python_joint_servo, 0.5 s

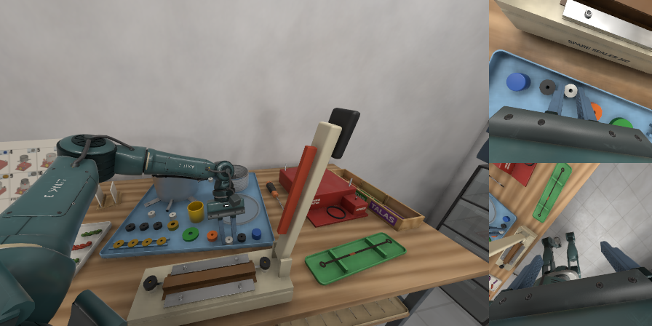R joints 157 35 -121 89 -39 105 -134, 369 -193 1226, 0 0 -100, 0 -100 0, 110. L joints 107 50 -123 95 -56 76 -108, 419 235 863, -32 -26 -91, -63 77 1, 23. Torso joints 326. Base. Head 25 25. Camera 113 39 1287, 82 38 -42, 42 -91 0
right.servo_j([2.741, 0.604, -2.110, 1.559, -0.674, 1.831, -2.334])
right.gripper.move(0.110)
left.servo_j([1.866, 0.872, -2.143, 1.654, -0.971, 1.331, -1.885])
left.gripper.move(0.023)
torso.move(0.326)
base.move(0.000, 0.000, 0.000)
head.move(0.435, 0.438)

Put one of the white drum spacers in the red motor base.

right.servo_j([2.740, 0.606, -2.111, 1.562, -0.675, 1.829, -2.333])
left.servo_j([1.975, 0.834, -2.109, 1.608, -0.870, 1.370, -1.682])
left.gripper.move(0.000)
torso.move(0.327)
head.move(0.433, 0.438)
